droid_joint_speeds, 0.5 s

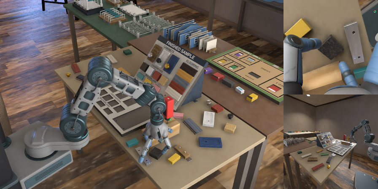R joints 42 -3 22 112 0 45 -137, 464 -339 52, 0 0 -100, -14 99 0, 61, tips 0 -40 157, 123 0 139, 0 40 157, -123 0 139. Torso joints 547. Base. Camera -344 -1077 1137, 57 59 -58, 71 -70 -1

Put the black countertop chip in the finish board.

[0.01, 0.00, 0.08, 0.03, 0.00, -0.12, 0.00, 0.63, 0.000, 0.001, 0.000, -0.002, 0.000, 0.004, 0.000, 0.000, 0.000, 0.002, 0.000, 0.004, 0.000, 0.000, 0.000, 0.000]
